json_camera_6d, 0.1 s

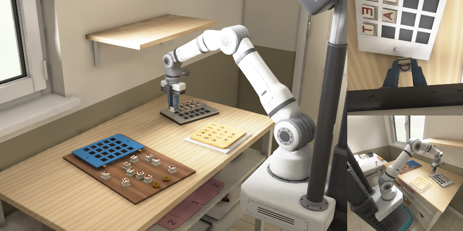R -1 -40 1996, 1 92 40, 76 25 -60, 22. Base. Camera 834, 0 -92 -40
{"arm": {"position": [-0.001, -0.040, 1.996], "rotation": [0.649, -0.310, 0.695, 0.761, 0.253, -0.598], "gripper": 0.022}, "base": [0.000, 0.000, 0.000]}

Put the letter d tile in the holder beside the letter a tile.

{"arm": {"position": [0.009, -0.051, 2.042], "rotation": [0.773, -0.256, 0.581, 0.635, 0.310, -0.708], "gripper": 0.000}, "base": [0.000, 0.000, 0.000]}
